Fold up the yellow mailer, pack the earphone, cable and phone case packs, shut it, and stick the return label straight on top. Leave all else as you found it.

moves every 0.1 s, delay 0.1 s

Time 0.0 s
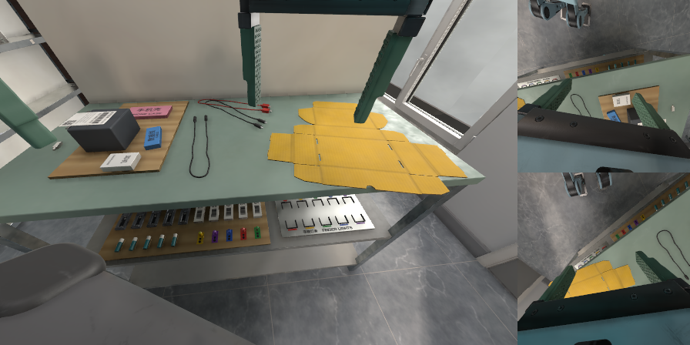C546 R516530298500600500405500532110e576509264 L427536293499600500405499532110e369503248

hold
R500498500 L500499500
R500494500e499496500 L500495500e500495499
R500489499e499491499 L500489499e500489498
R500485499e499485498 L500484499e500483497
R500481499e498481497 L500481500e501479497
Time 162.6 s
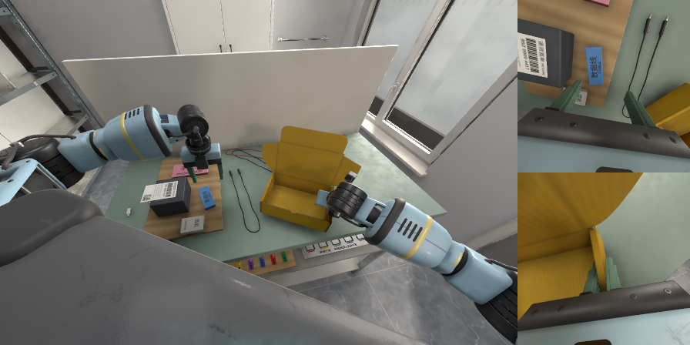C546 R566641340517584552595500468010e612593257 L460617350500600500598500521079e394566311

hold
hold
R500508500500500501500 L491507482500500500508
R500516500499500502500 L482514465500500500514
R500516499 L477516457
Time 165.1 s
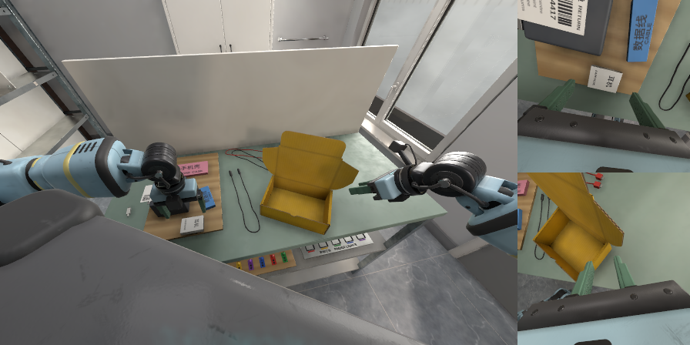C546 R578610333463580547584506554037e634572240 L446627323500600500598500521100e375563293

R511483508502481501503
R509486513501481502500
R508489517501481501500
R507490519501481501500
R506491518501483501500
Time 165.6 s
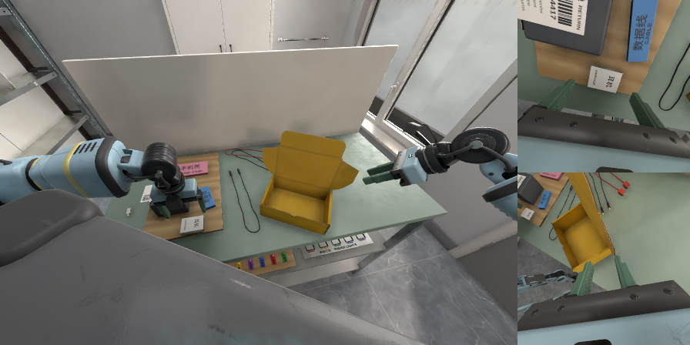C546 R584601340446578531557506582040e629569250 L446627323500600500598500521100e375563293

R503494511502489501500
hold
R501500500500500499500
hold
hold
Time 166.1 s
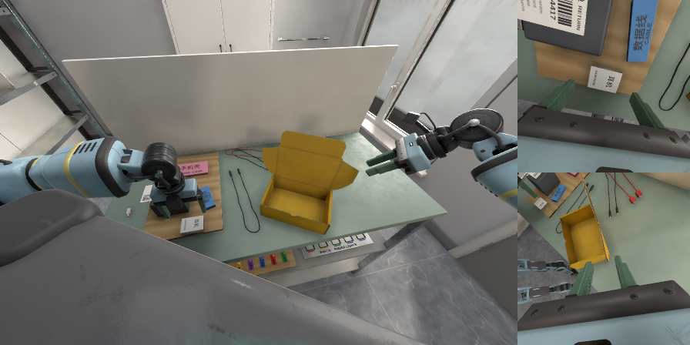C546 R586599344441577525545506589040e626568255 L446627323500600500598500521100e375563293

hold
hold
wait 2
R501500500
hold
hold
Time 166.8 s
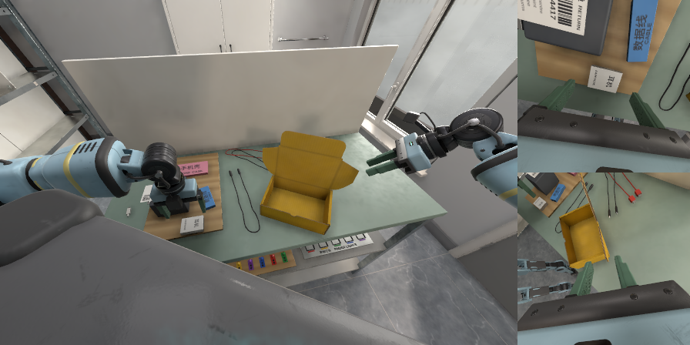C546 R586599344441577525545506589040e626568255 L446627323500600500598500521100e375563293

hold
L500513499
L501526498
L501531498
L501529499
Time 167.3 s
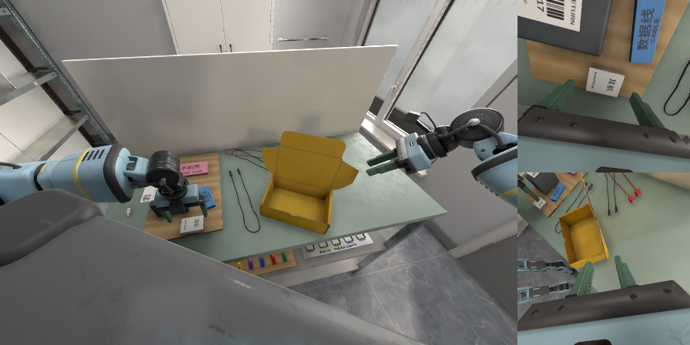C546 R586599344441577525545506589040e626568255 L446634322500600500598500521100e376565294

L501523499
L500517500
L500510500
L500505500
hold
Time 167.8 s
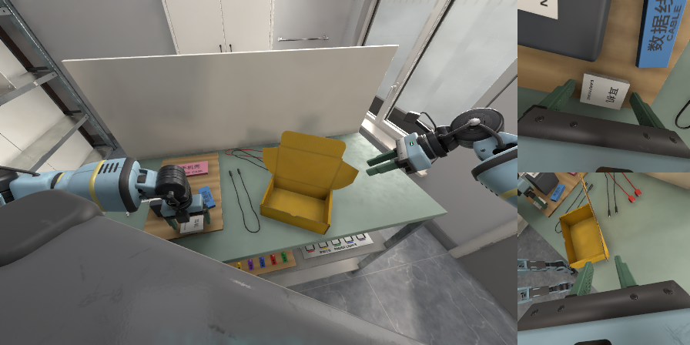C546 R586599344441577525545506589040e626568255 L447644322500600500598500521100e378570294

hold
L500500500500501500497
L500500500500501500496
L500500500500500500497
hold
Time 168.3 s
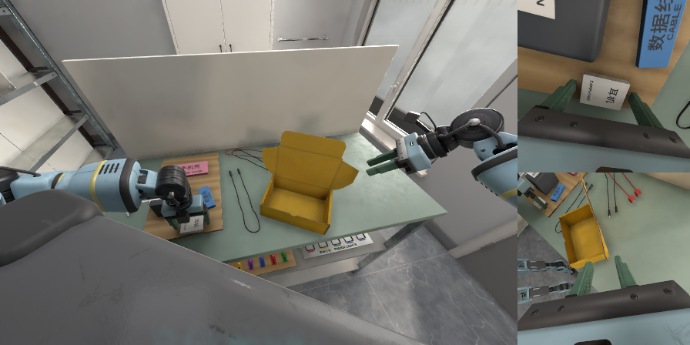C546 R586599344441577525545506589040e626568255 L447644322500600500598500520093e378570294

L500500500500500500497
hold
L500500500500500500497
hold
L500500500500500500497
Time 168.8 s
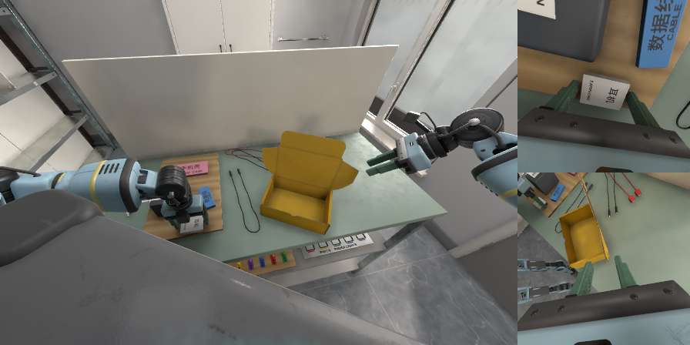C546 R586599344441577525545506589040e626568255 L447644322500600500598500520087e378570294

hold
L500500500500500500497
hold
L500500500500500500497
hold
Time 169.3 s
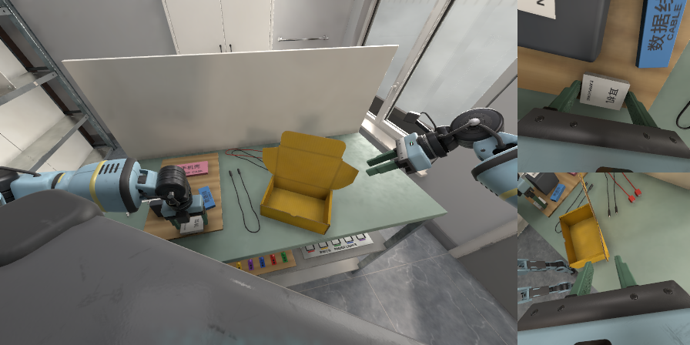C546 R586599344441577525545506589040e626568255 L447644322500600500598500520078e378570294

L500500500500500500497
hold
L500500500500500500497
hold
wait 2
L500489500
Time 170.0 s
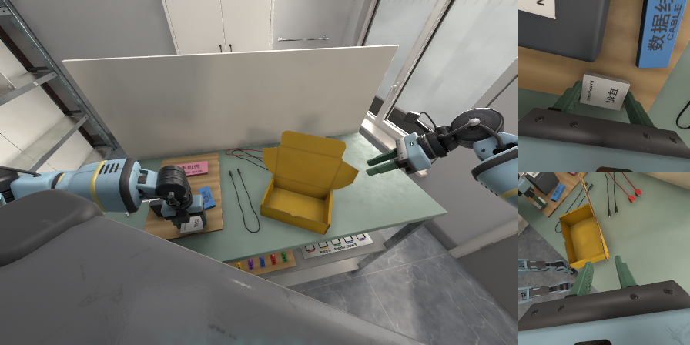C546 R586599344441577525545506589040e626568255 L447644322500600500598500520074e378570294

L500477500500498500500e496488499
L500464501500492500500
L502455501500487500500
L508453503500484500500
L516459507500483500500
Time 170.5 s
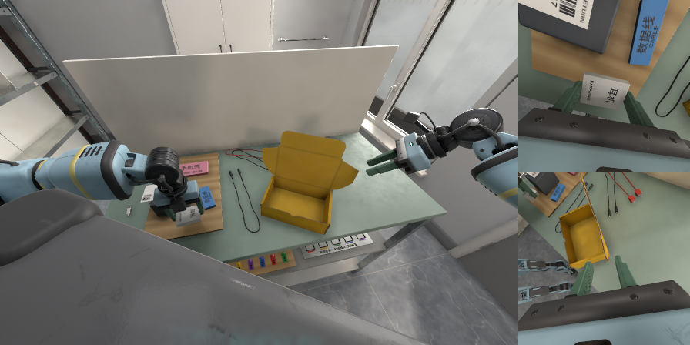C546 R586599344441577525545506589040e626568255 L447627323500600500594500534074e376564294

L529474512500483500500
L540489517500483500500
L545497519500483500500e541512536
R500500500 L546500520500483500500e543510533
L546500520501484500500
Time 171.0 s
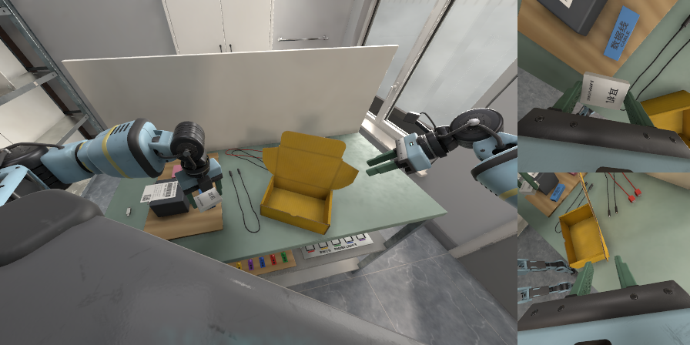C546 R586599344441577525545506589040e626568254 L468617331500600499576500565074e394568311

L546500519501484500500
L546501519500483500500
L546501519500483500500
L545500519501483500500
L545500519501483500500
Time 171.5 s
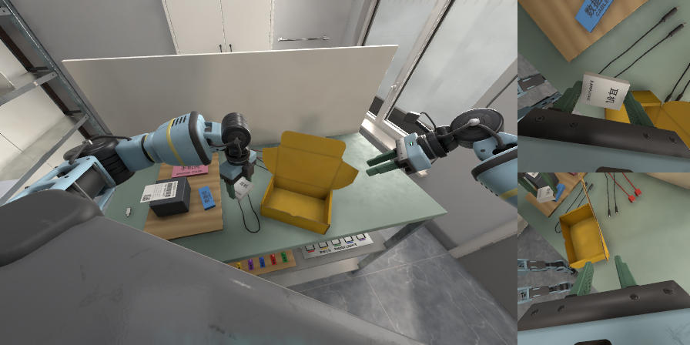C546 R586599344441577525545506589040e626568255 L494617342500600499552500586074e420572322

L545500519501484500500
L545501517501485500500
L544506508501490500500
L540513498
L528525495
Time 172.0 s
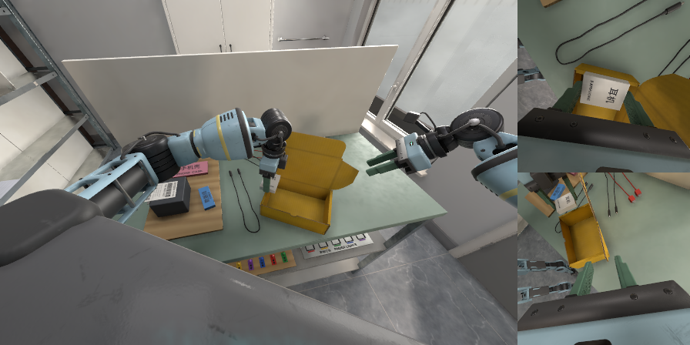C546 R586599344441577525545506589040e626568255 L518620348500600500532500595074e445574325

L514535497
L504535499
L500530500
L500527500
L500527500
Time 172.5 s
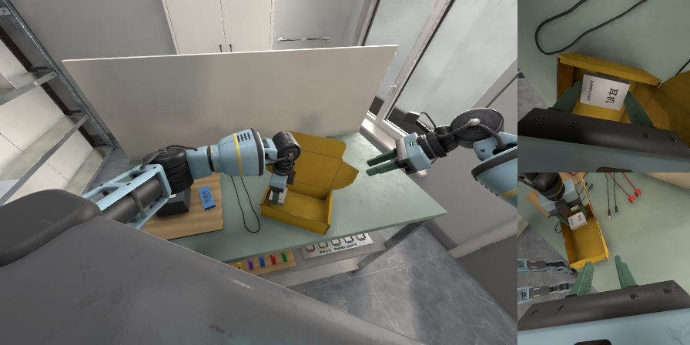C546 R586599344441577525545506589040e626568255 L522636348500600500532500595074e449580323

L500522499
L499517500
L500509500
L500505500500500500514
hold
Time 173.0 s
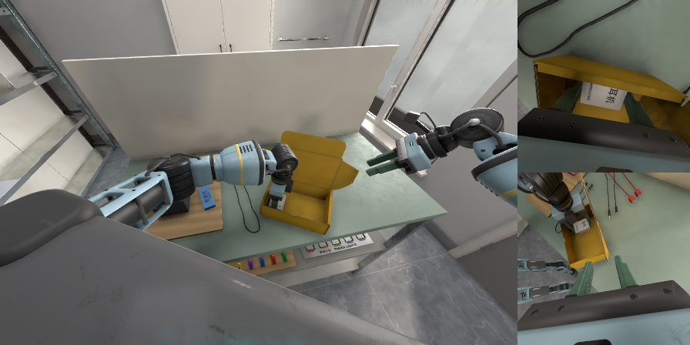C546 R586599344441577525545506589040e626568255 L522645348500600500532500595074e449585321

hold
hold
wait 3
L500485500
L500470500
L501463500
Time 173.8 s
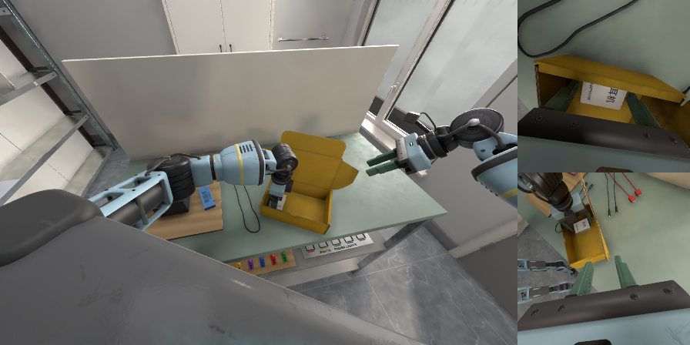C546 R586599344441577525545506589040e626568254 L522641348500600500532500595088e449582322

L499465500500501500497
L493464501499506500496
L483464502499512500497
L469476502500514500500
L457492503500514500497
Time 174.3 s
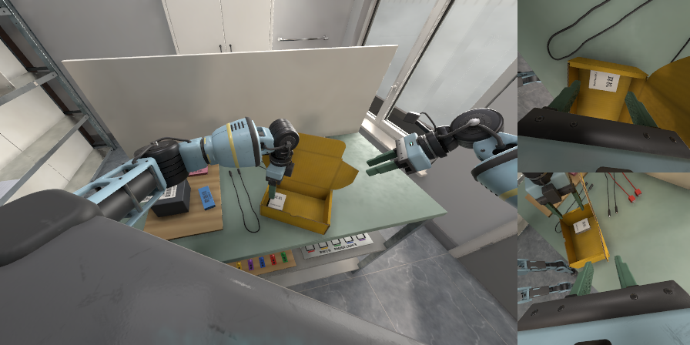C546 R586599344441577525545506589040e626568255 L516621348500600500543500590082e440574325

L451500503499514500500e454495497
L451501503499514500497
L451501503499514500500
L452502503499514500497
L450501503500515500500
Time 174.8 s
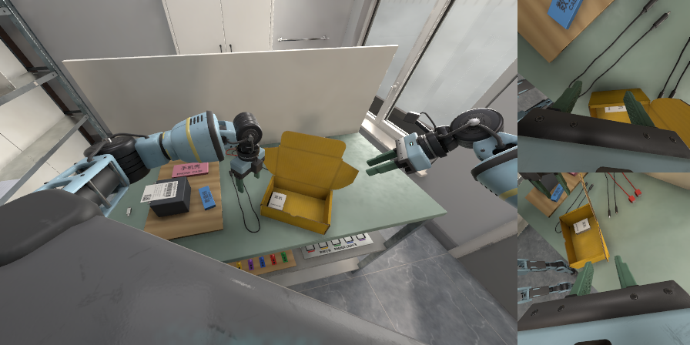C546 R586599344441577525545506589040e626568255 L490621350500600500566500575073e415572321

L451501503500514500497
L451502503499514500500
L452502503499514500497
L451501503500514500500
L455501503500513500500
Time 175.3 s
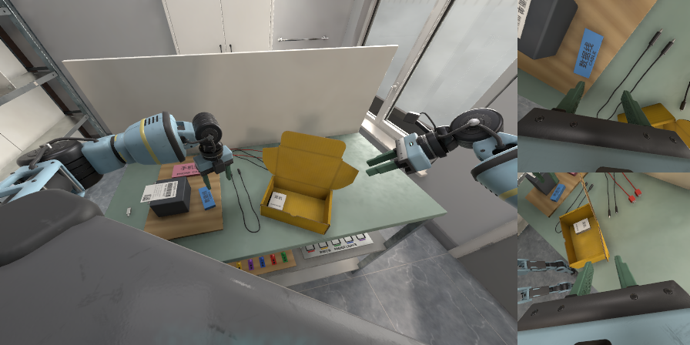C546 R586599344441577525545506589040e626568255 L465622351500600500582500557067e398569313

L472501502500508500500
hold
L500500500
L501500500499500501500
hold
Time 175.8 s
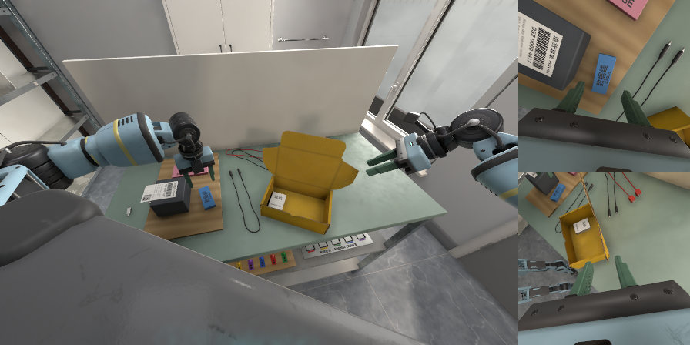C546 R586599344441577525545506589040e626568255 L453623352501600500589499546067e389567308

L500500500500500500500
L500503500
L499518499
L499533499
L498540499500501500500e502510499
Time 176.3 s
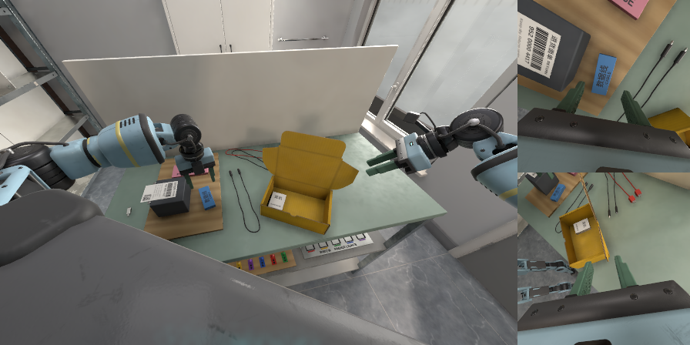C546 R586599344441577525545506589040e626568255 L453628352500600500589500546067e390570307

L499539499
L500530499
L500518500
L500509500
L499505500
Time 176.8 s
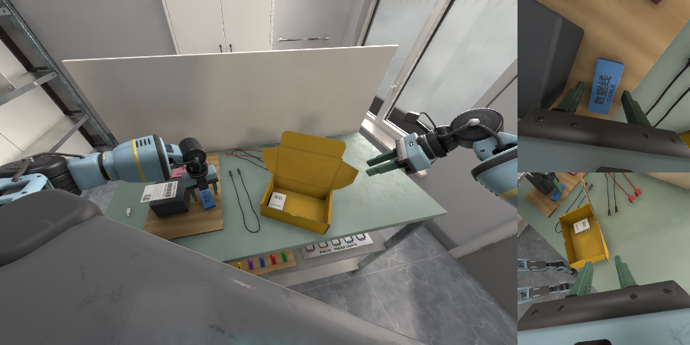C546 R586599344441577525545506589040e626568255 L453643352500600500589500545067e391574307

hold
L500501500
L500500500500500500497
hold
L500500500500500500497
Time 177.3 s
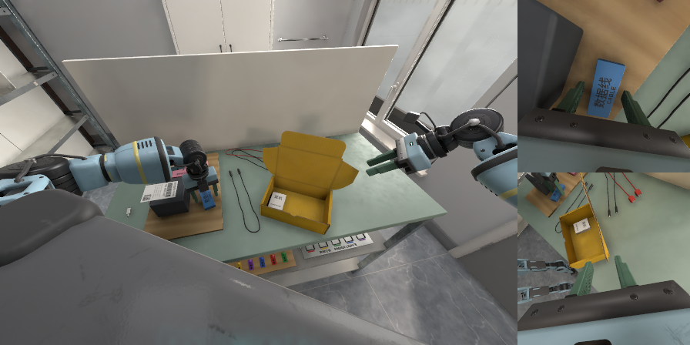C546 R586599344441577525545506589040e626568255 L452645352500600500589500545065e391574307

hold
L500500500500500500497
hold
L500500500500500500497
hold
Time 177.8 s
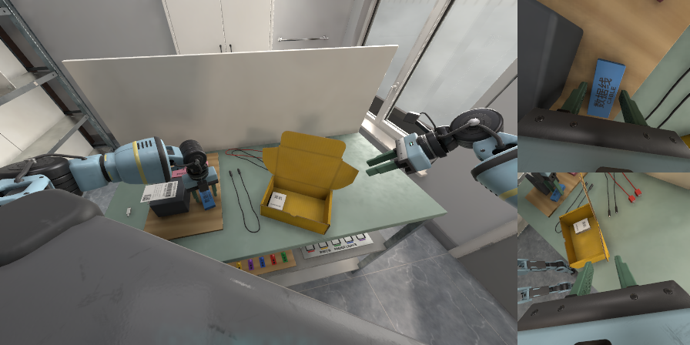C546 R586599344441577525545506589040e626568255 L452645352500600500589500545059e391574307

L500500500500500500497
hold
L500500500500500500497
hold
L500500500500500500497
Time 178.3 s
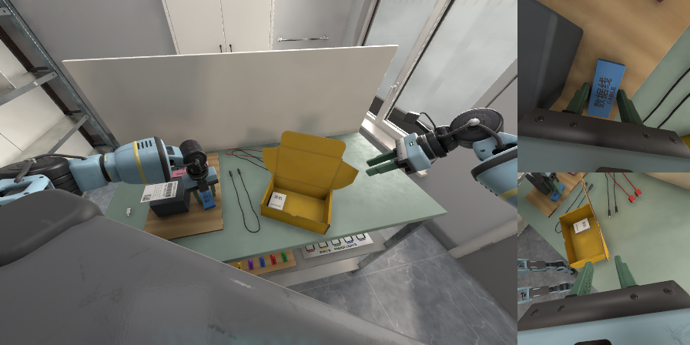C546 R586599344441577525545506589040e626568255 L452645352500600500589500545050e391574307

hold
L500500500500500500497
hold
L500500500500500500497
hold
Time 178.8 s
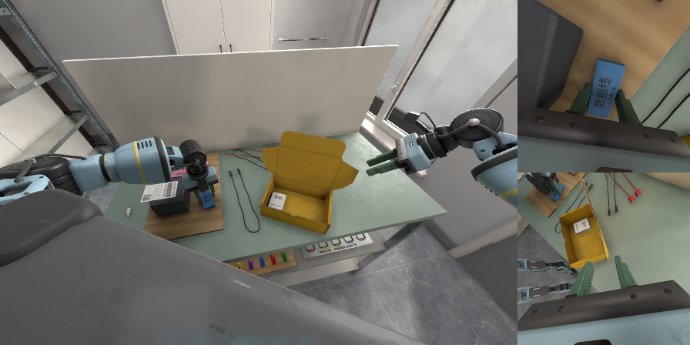C546 R586599344441577525545506589040e626568255 L452645352500600500589500545042e391574307

L500500500500500500497
hold
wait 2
L500489500
L500477500500499500500
L500463500500494500500
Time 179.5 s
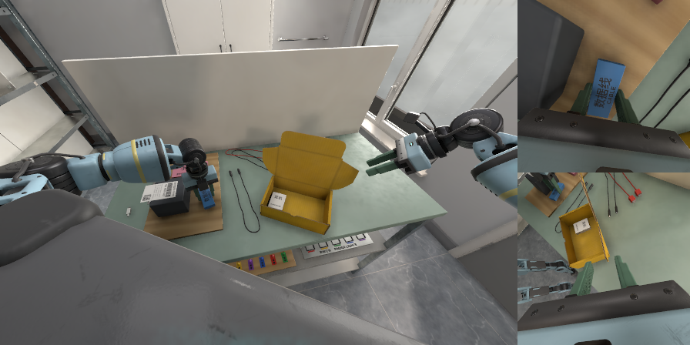C546 R586599344441577525545506589040e626568255 L452641351500600500589500545041e391574307

L502455500500488500500
L509453500500486500500
L517459500500485501500
L531474500500486501500
L544488500500486500500e531501521
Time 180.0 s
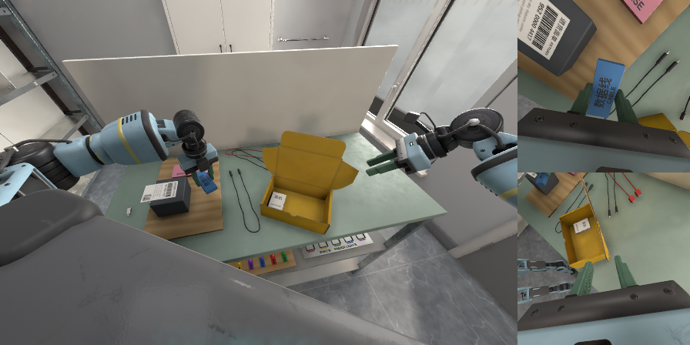C546 R586599344441577525545506589040e626568255 L458619351500600500576500565041e392567309

L550496500500486500500
L549499499500486500500
L549501498501485500500
L549501499501486500500
L550500499500486500500
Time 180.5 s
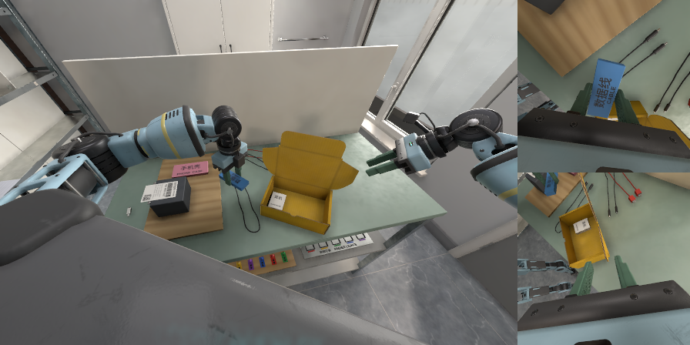C546 R586599344441577525545506589040e626568255 L484618351500600500556500583041e411570320

L550500499500486500500
L550500499501486500500
L549500498501486500500
L546502494
L544503490500498500500
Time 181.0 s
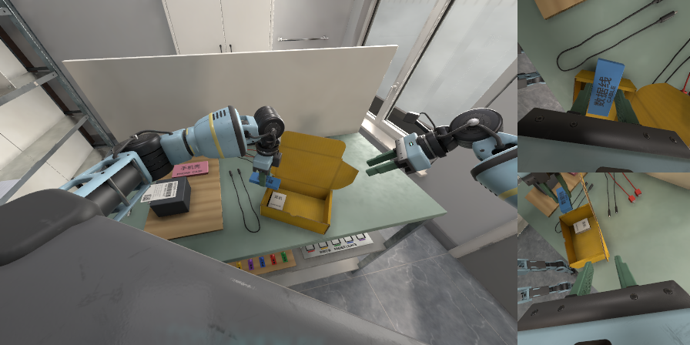C546 R586599344441577525545506589040e626568255 L512618350500600500533500594041e437572326

L543503488
L543503488
L542505488
L541509489
L530522492
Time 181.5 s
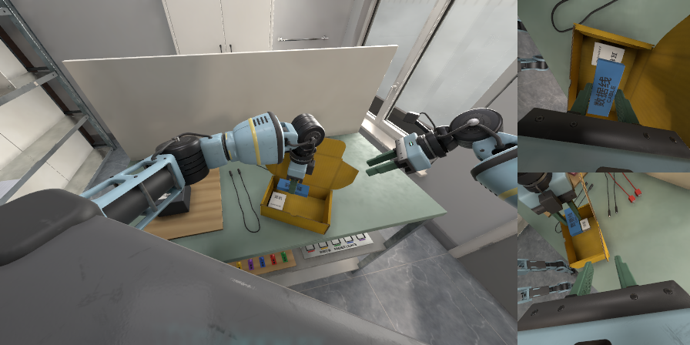C546 R586599344441577525545506589040e626568255 L538621343500600499533501595041e464573323

L517533494
L507534497
L501529499501500499500
L499528500
L499527500
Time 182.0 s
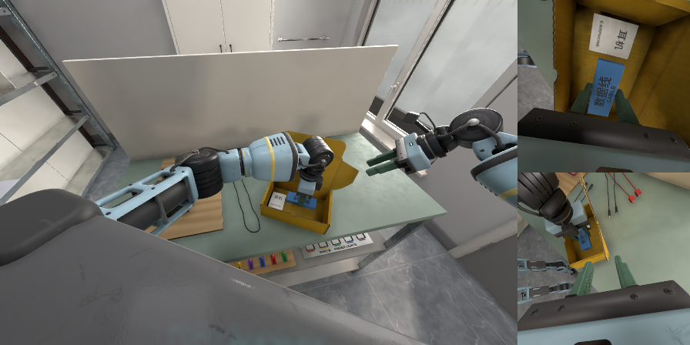C546 R586599344441577525545506589040e626568255 L542636342500600500533500595041e469579320

L500522500
L500516500
L500510500
L500505500500500500514
hold
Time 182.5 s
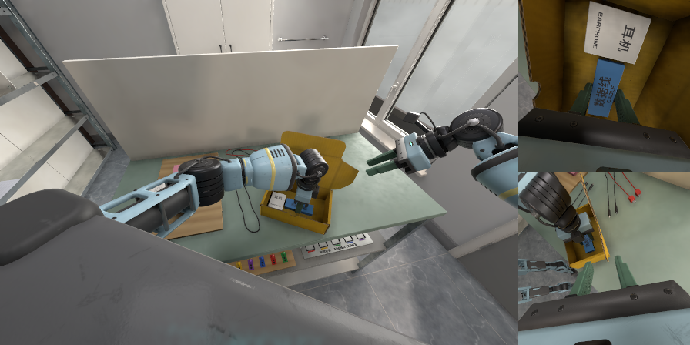C546 R586599344441577525545506589040e626568255 L542645342500600500532500595041e469583318

hold
hold
hold
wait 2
L500485500
L500470500
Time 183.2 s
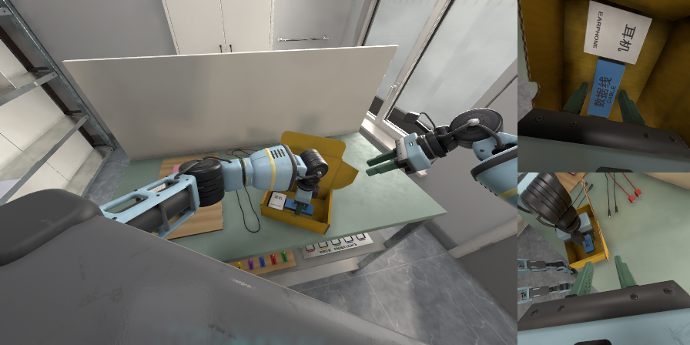C546 R586599344441577525545506589040e626568255 L542646342500600500532500595055e469583317

L500463501
L500465501500501500503
L498466501500508500500
L495469502499515500500
L485478507499518500500
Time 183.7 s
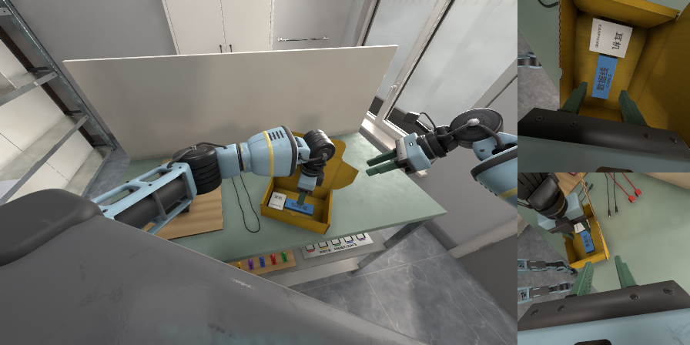C546 R586599344441577525545506589040e626568255 L542626342500600500540499591058e467574322

L475489511499519500505
L469496513499519500500
L469500514500519500503
L469502514500519500500
L469502513499519500503
